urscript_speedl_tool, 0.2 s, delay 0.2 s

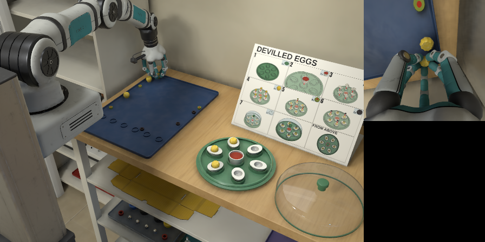R -137 838 1525, 10 99 10, 26 -12 96, 19, tips 0 -18 146, 18 -6 147, 11 15 146, -10 14 146, -16 -5 147. Base. Camera 867, -2 58 81, 100 4 0

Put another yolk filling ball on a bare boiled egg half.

speedl(in_tool([-0.025, -0.003, -0.079, 0.00, 0.00, 0.00]), a=5)
rq_move(249)
set_thumb([0.000, 0.000, 0.000])
set_index([0.000, 0.000, 0.000])
set_middle([0.000, 0.000, 0.000])
set_ring([0.000, 0.000, 0.000])
set_little([0.000, 0.000, 0.000])
set_base([0.000, 0.000, 0.00])
